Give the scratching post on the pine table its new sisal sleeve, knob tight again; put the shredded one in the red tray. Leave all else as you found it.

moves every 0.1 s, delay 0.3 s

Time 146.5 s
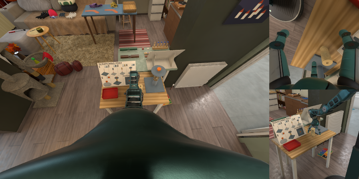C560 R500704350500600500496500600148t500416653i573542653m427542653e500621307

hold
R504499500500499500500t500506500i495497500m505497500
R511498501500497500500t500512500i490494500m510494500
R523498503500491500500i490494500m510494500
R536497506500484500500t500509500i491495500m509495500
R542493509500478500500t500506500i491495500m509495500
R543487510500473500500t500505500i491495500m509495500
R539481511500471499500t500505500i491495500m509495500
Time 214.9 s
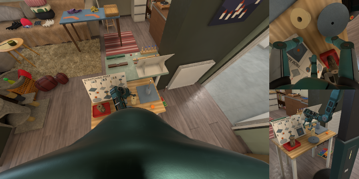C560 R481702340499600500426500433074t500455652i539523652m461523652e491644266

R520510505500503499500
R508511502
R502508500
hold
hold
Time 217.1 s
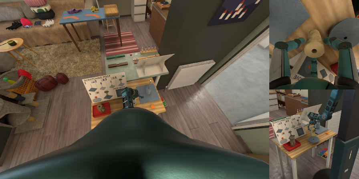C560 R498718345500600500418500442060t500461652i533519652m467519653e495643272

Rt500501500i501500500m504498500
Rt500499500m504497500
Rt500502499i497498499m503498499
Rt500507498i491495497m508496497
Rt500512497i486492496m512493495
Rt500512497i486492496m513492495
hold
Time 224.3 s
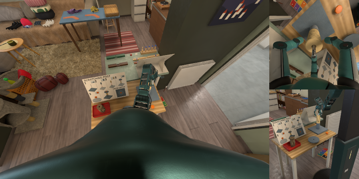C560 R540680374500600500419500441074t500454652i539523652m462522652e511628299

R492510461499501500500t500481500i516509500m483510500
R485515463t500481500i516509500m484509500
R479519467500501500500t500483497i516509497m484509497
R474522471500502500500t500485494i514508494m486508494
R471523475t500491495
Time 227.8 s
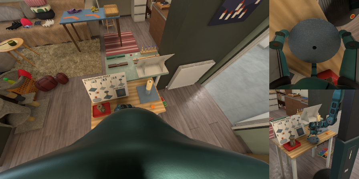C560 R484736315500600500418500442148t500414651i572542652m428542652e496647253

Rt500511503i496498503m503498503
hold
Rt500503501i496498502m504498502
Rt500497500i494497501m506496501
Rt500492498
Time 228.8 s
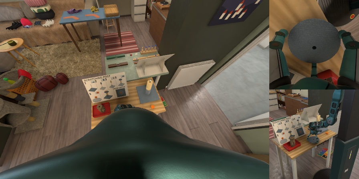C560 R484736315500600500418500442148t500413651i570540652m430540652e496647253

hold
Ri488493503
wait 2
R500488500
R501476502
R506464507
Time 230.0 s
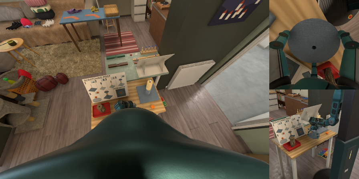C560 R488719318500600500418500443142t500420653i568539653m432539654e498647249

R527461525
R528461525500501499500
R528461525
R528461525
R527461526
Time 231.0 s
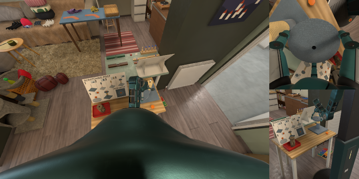C560 R517677345499600500417499444142t500420653i568539653m432539654e500643272

R528474537
R528480539500499500500
R525489536
R520499531
R511507519i488494503m512494503
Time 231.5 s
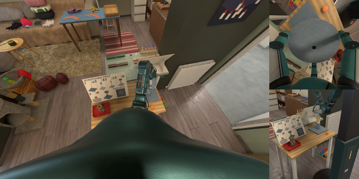C560 R532661363500600500419500442142t500420653i568539653m432539654e507633292

R504511508i488494503m512494503
R500508501t500508502i488495503m512494503
R499503499i488495503m512495503
Ri488495503m512495503
Ri488495503m512495503
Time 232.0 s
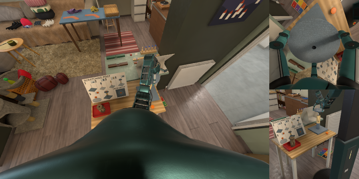C560 R540662374500600499419499441142t500420653i568539653m432539654e512624303

Ri488495503m512495503
R499501500i488495503m512495503
R499503500i488495503m512495503
R499505500i488495503m512495503
R500504500i487495503m512495503
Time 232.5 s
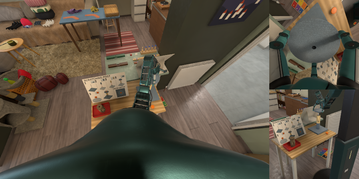C560 R540663374500600500419500441142t500420653i568539653m432539654e512625302

R500504500i487495503m512495503
R500504499i487495503m512495503
Ri487495503m512495503
R500500500i487495503m512495503
Ri487495503m512495503
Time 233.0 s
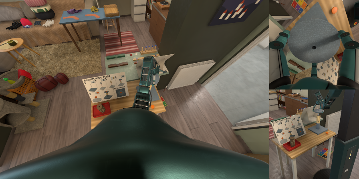C560 R539665374500600500419500441142t500420653i568539653m432539654e512625302

Ri487495503m512495503
R500500500i487495503m512495503
R500506500i487495503m512495503
R500514499i487495503m512495503
R500518499i487495503m512495503
R500518499i487495503m512495503
R500513500i487495503m512495503
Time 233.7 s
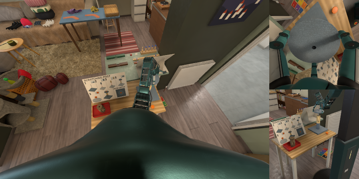C560 R539667374500600500419500441142t500420653i568539653m432539654e512625301

R500508500i487496503m512495503
R500504500i487496503m512495503
Ri487496503m512495503
Ri487496503m512495503
Ri487496503m512495503
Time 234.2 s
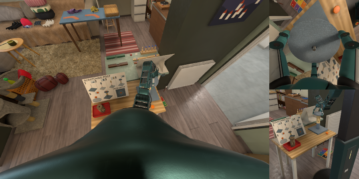C560 R539675374500600500419500441142t500420653i568539653m432539654e512627300

Rt500506502i490497503m509497503
R500501500500499500500t500502501i497499501m503499501
R500500500t500499500i501500500m499500500
R500494500t500499500i501501500
R500488500t500498500i501501500m499501500
R500485500t500498500i502501500m498501500
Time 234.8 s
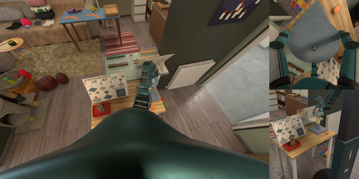C560 R539675374500600500419500441143t500420653i569540653m431540654e512627300

R500487500t500494498i505503498m495503498
R500492500t500493497i506504497m494504497
Rt500494497m494503497
Rt500497498
Ri502501499
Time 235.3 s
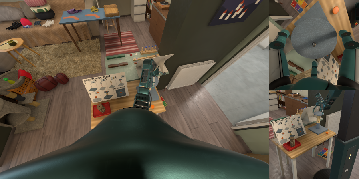C560 R540669374500600500419500441148t500415652i573542652m428542653e512626301

Rm499501499
hold
R500499499t500507503i497498502m503498502
R500496496t500512503i492495503m508495503
R501492490t500513502i489493502m510494502
R503490481i490494501m510494501
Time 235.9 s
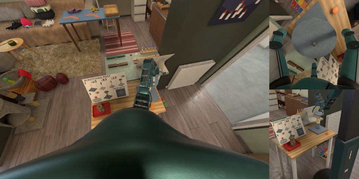C560 R539669374500600500419500441148t500410650i577545650m423545650e512626301

R504491473t500502500i491495500m510494500
R504493466i490494500m511494500
R505496462t500505500i490494500m510494500
R505501461t500509500i490494500m511494500
R505507463499499500500t500510500i490494500m511494500
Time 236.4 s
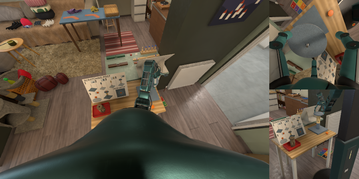C560 R541665365500600501420500441131t500424653i563537653m437536652e512630295

R505515466t500509500i490494500m511494500
R505522470t500508500i490494500m511494500
R505528475t500508500i490494500m511494500
R504533480500499500500t500509500i490494500m510494500
R504536485t500510500i490494500m510494500
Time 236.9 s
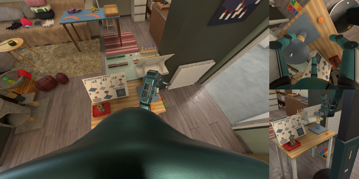C560 R543669345500600500420500440099t500436653i548528652m453527652e511639280

R504537488500500500500t500510500i491495500m504498500
R505538491500501500500t500510500i496497500m504498500
R505538492t500512500i496498500m503498500
R505539493500501500500t500512500
R505539494t500502499i495497499m504498499
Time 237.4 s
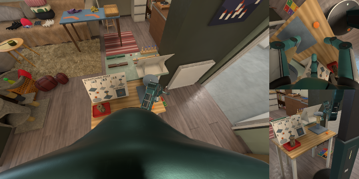C560 R546687336500600500420500440070t500450653i534520653m465520652e508644267

R505538494501502500500t500504499i492495498m508495498
R505538494t500501500i499500500m501500500
R505539494500501499500t500506499i497498499m503498499
R505538494500501499500t500503500i504502501m496502501
R504535496
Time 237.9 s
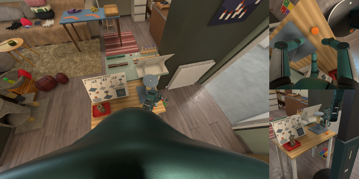C560 R548708333499600500419499442053t500460652i528516651m472516651e507645262

R502531497t500500501
R501524498
R501516499
R500508500
hold
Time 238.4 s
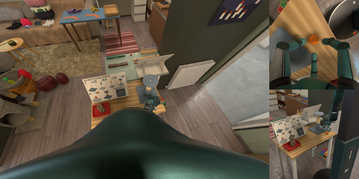C560 R550727330500600500418500442055t500464652i530518652m469518652e509645265

hold
hold
R501506500t500501500i499500500m501500500
R502513500t500505499i495497499m505497499
R502515501t500502500i498499500m501499500
R500514500t500502500i498499500m502499500
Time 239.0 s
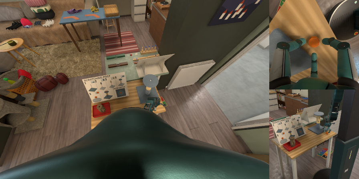C560 R550730330500600500418500442055t500464653i531518652m469518652e510644266

R500508500t500505499i494497499m506497499
Rt500501500i499499500m501499500
Ri501501500m500500501
Ri503502501
Rt500502501i499499501m501499501
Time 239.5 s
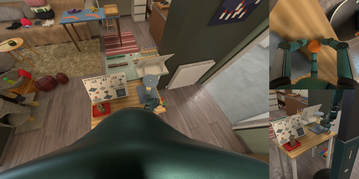C560 R551737330500600500418500442048t500468652i527516652m472516652e512643270

Rt500504500i497498500m504497500
Rt500505500i496498500m505497500
Rt500506500i495497500m505497500
Rt500505500m505497500
Rt500501500i499500500m502499500
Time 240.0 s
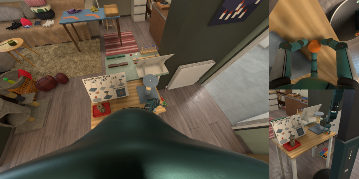C560 R551737330500600500418500442044t500470653i526515653m474515653e512643271

Rt500503498i495497498m506497497
Rt500507497i491495496m510494495
Rt500509496i488493495m512493494
hold
hold
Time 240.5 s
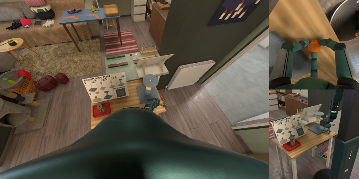C560 R551737330500600500418500442037t500474653i524514653m477513653e512643271

R500489501
R500476502
R499464505500499500500
R499456510500498500500
R498452514500498500500
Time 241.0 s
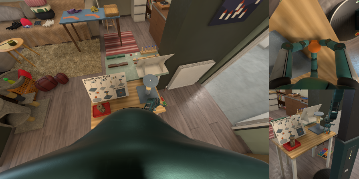C560 R551734331500600500418500442035t500474652i523513652m478513652e512643269

R497451514499498501500
R496450512499497501500
R496449510500497500500
R494449508500496500500
R492449506500495500500
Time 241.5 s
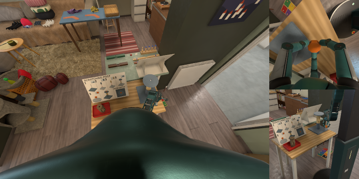C560 R550709336500600500420500440035t500475652i523513652m478513652e509645265

R491449507499493500500
R491450509499492501500
R490452515499490501500
R489455523500488501500
R490463532500488500500
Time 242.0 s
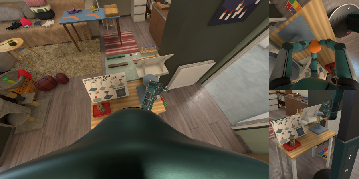C560 R546681340501600500427501432035t500475652i523513652m478513652e509644269

R491471540499488500500
R493481547499489501500
R496490549500490500500
R497498544501493500500
R498504534501495500500
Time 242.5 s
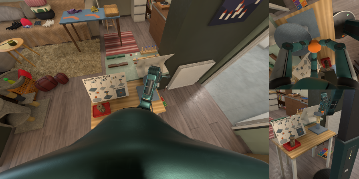C560 R541661356500600499443500418035t500475652i523513652m478513652e513637285

R499509520
R500511508
R501508502
hold
hold
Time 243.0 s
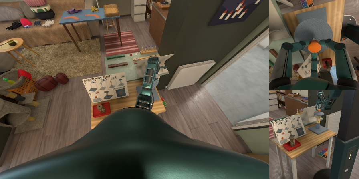C560 R540663374500600499452499412035t500475652i523513652m478513652e515627299

hold
R500501500
R500503499
R500505499
R500505499
R500505500
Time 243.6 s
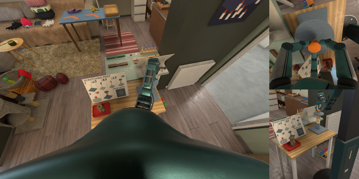C560 R540664375500600500451500413035t500475652i523513652m478513652e515627299

R500505500
hold
R500501500
hold
hold
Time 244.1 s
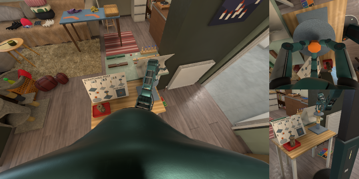C560 R540667374500600500451500413035t500474652i523513652m478513652e514628298

R500500500500518500500
R500500500500537500500
R499501500500545500500
R499501500500546500500
R499501500500546500500
R500501500500546500500
